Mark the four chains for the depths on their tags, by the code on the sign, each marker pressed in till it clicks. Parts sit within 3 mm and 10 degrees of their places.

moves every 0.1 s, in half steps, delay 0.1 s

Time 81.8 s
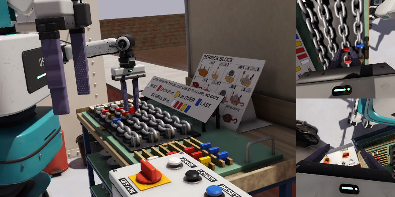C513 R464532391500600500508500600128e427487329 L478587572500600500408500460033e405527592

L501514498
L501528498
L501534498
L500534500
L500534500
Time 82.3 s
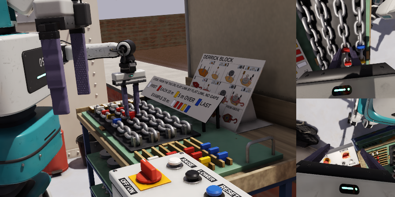C513 R464532391500600500508500600128e427487329 L478593572500600500408500460033e405527592

L500534500
L500528500
L500530500
L500516500
L500500500
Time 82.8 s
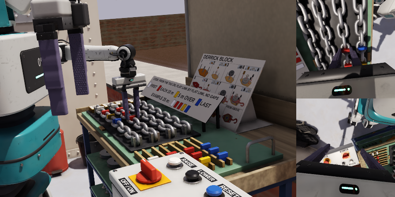C513 R463532391500600500508500600128e427487329 L478596572500600500408500460033e406526592

L500496500
hold
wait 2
L500500500
hold
hold
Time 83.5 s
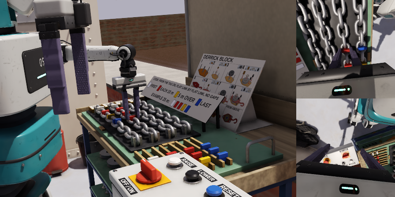C513 R464532391500600500508500600128e427487329 L478596572500600500408500460033e405526592

hold
L500500500500500500515
hold
hold
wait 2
L501486498
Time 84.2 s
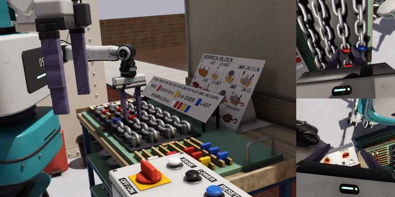C513 R464532391500600500508500600128e427487329 L478596572500600500408500460048e405526592

L502470494
L512462470
L523462440
L531472415
L538486403
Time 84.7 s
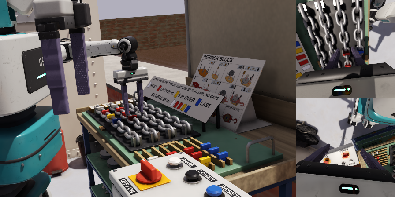C513 R464532391500600500508500600128e427487329 L481588563500600500408500460048e410525592

L538496399
L538500397
L538500397
L538500399e601480466
L538502399
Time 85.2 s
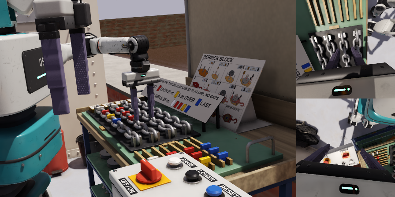C513 R464532391500600500508500600128e427487329 L491587534500600501408500460048e436521588

L539500399
L538500399
L538500397
L538502397e584488427
L538502399e574488425
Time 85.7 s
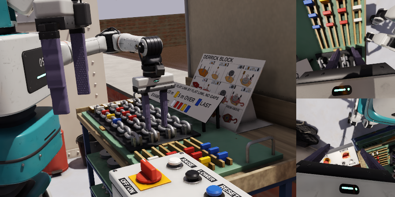C513 R464532391500600500508500600128e427487329 L502587506500600500408500460048e463517573

L535510406e563496426
L533518414
L523522438
L513524462
L507520483
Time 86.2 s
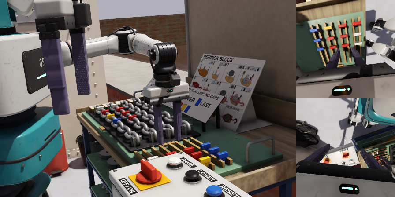C513 R464532391500600500508500600128e427487329 L510591484499600501408500460048e480517553

L504514495
L500508500
hold
L500500500
hold
hold
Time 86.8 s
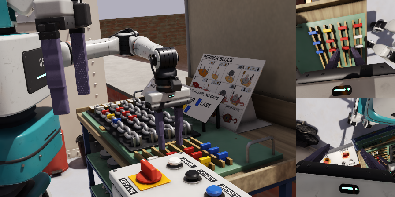C513 R464532391500600500508500600128e427487329 L510594482500600500408500460048e481519551

L500514500
L500532500
L499536502
L499530502
L500516500
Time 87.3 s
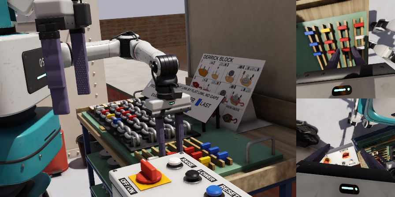C513 R464532391500600500508500600128e427487329 L510600482500600500408500460048e482521551

L500506500
hold
L500500500500500500460
L500500500500500500460
L500500500500500500460
L500500500500500500465
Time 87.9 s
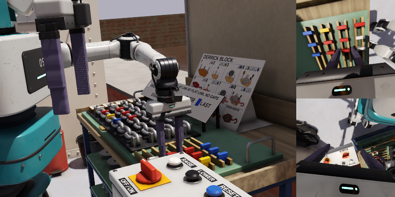C513 R464532391500600500508500600128e427487329 L510602482500600500408500460035e482522551

hold
hold
L500494500
L500480500
L499458502
L496434509
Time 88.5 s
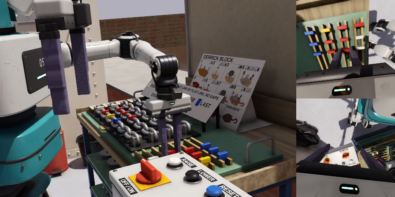C513 R464532391500600500508500600128e427487329 L510599482500600500408500460033e482521551

L490424528
L479436561
L468458587e443478574
L464480598
L462496601
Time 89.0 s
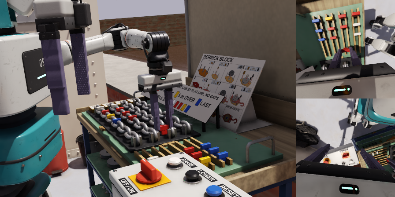C513 R464532391500600500508500600128e427487329 L505583497501600499408500460033e473514563

L463500604
L463500604
L464500602
L464502602
L464502602
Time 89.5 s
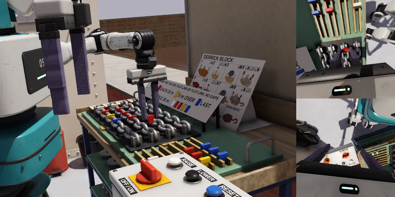C513 R464532391500600500508500600128e427487329 L495583526500600499408500460033e450518583

L463504599
L465508594
L471512581
L481514555
L491514533
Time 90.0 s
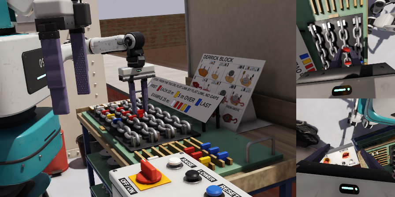C513 R464532391500600500508500600128e427487329 L486585551500600499408500460033e424523591

L496514516
L498510506
hold
hold
L500514500
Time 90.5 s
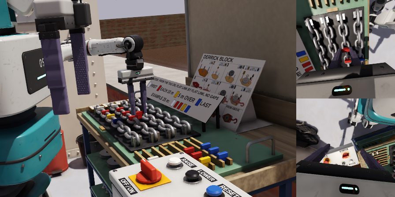C513 R464532391500600500508500600128e427487329 L485587554500600500408500460033e421524592

L500528500
L499534502
L500534500
L500534500
L500534500
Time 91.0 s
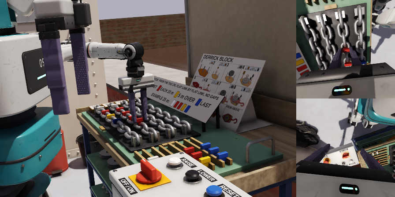C513 R464532391500600500508500600128e427487329 L485595554500600500408500460033e420524592

L500530500
L499530502
L499516502
L499500502
L499496502
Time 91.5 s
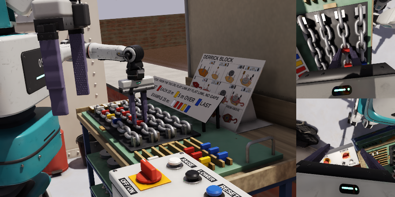C513 R464533391500600500508500600128e427487329 L485597554500600500408500460033e421524592

hold
hold
hold
L500500500
hold
hold
hold
L500500500500500500515
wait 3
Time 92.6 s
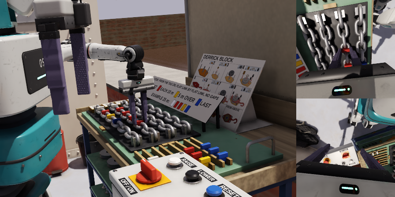C513 R464532391500600500508500600128e427487329 L485597554500600500408500460033e420524592

hold
hold
hold
L501488498
L504472495
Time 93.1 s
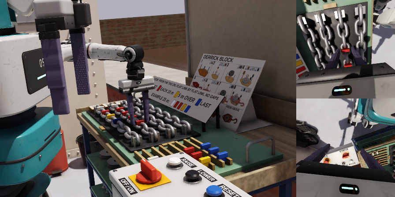C513 R464532391500600500508500600128e427487329 L485596554500600500408500460048e420524592

L522462479
L542462457
L558474438
L567488426
L570496421
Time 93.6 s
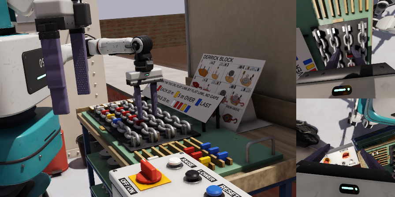C513 R464532391500600500508500600128e427487329 L496588543500600500408500460048e433523589

L570498421
L572500421
L572502421e586488445
L571500423
L571498423
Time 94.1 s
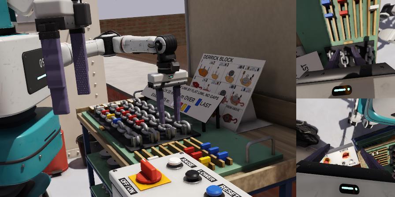C513 R464532391500600500508500600128e427487329 L515588521499600500408499460048e460520576

L571502423
L571504423
L567510428
L559518436
L543522455
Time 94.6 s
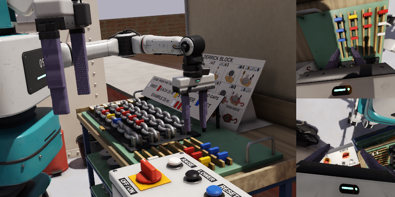C513 R464532391500600500508500600128e427487329 L534589500499600500408499460048e479520555

L525524476
L513520490
L505514498
hold
L500502500
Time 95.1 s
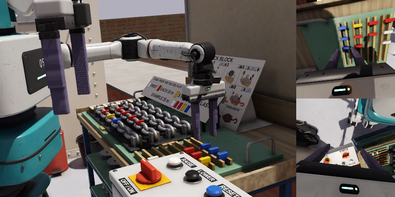C513 R464532391500600500508500600128e427487329 L539594495500600500408500460048e484523546

hold
hold
L500518500
L500536500
L500538500
L502526501
